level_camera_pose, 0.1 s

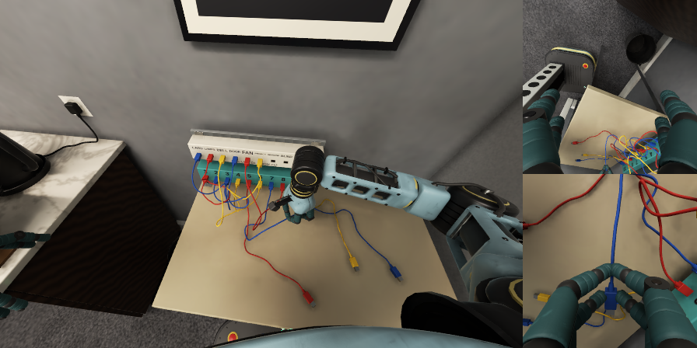R 102 535 281, 1 100 1, -47 0 88, 0, tips 19 -2 131, 19 7 132, -19 14 130, -19 -12 130. L -474 426 97, 25 96 9, -33 0 94, 112, tips 19 66 131, 19 -66 131, -19 -66 131, -19 66 131. Base. Camera 1446, 0 77 63, 100 0 0
R525634320501600501453500588000t500500500i500500500m500500500r500500500 L382606274525596509467500594112t500500500i500500500m500500500r500500500 B500500500

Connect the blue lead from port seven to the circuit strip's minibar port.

R526626325501600502424500565000t500528480i500459467m500462474r500537474
